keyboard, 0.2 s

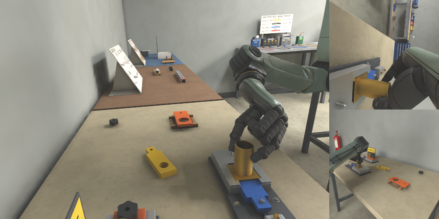R 164 259 407, -61 64 -46, 60 0 -80, 20, tips 20 28 149, 20 81 150, 8 54 76, -13 51 67. Camera 351, -2 35 94, 100 6 0

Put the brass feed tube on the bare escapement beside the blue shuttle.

> z3 thumb 0 -9 1 index -1 9 1
